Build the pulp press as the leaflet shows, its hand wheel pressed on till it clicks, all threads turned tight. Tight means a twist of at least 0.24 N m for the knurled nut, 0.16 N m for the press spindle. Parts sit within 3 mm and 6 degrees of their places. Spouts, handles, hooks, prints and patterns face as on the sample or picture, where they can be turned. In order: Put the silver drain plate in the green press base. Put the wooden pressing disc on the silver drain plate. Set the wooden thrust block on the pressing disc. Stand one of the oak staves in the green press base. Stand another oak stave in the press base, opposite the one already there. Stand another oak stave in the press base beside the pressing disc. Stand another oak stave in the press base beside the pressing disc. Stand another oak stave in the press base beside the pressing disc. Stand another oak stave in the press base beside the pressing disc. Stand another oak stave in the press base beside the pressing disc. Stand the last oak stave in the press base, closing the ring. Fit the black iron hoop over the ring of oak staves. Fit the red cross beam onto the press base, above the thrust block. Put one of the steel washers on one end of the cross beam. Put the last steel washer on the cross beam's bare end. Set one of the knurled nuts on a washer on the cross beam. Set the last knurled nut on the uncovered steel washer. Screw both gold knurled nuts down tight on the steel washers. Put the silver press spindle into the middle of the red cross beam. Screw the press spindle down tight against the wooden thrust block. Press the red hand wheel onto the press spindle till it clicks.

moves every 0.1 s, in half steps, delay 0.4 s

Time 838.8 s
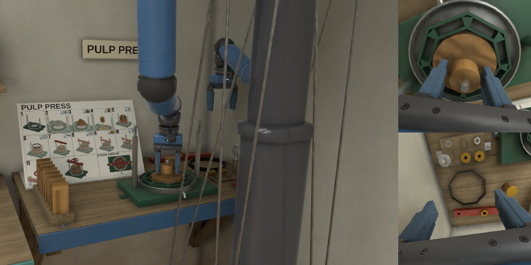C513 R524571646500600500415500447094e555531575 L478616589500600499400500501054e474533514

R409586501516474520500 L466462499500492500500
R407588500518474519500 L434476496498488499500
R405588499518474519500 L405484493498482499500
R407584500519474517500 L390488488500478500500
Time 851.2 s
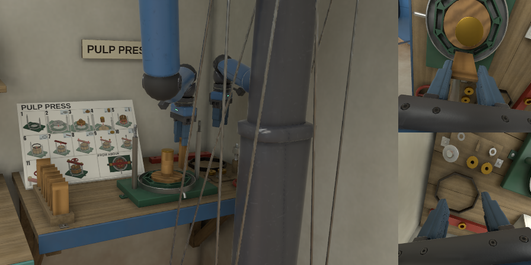C513 R524586646500600500449500414054e556532573 L490594597499600500449499586041e476532518

hold
L499512502
L499526502
L500528500503500499500
L500524500
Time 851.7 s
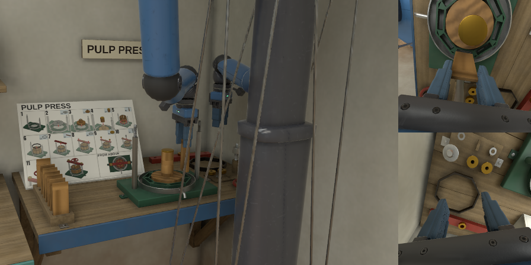C513 R524586646500600500449500414054e556532573 L491594596500600500451500587041e477532517

L501522498
L500518500
L500512500
hold
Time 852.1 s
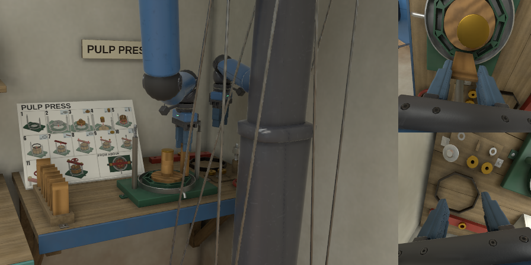C513 R524586646500600500449500414054e556532573 L491598597500600501451499587041e477532518

hold
L501500498500500500511
hold
hold
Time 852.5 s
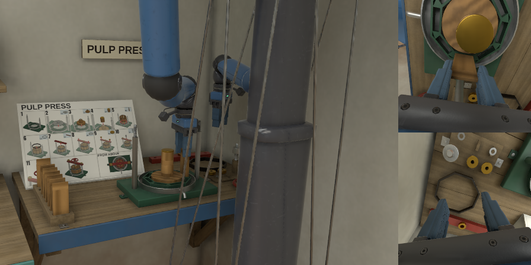C513 R524586646500600500449500414054e556532573 L491603597500600501451499587041e477532518

hold
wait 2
L500496500
L500478500
L497462501
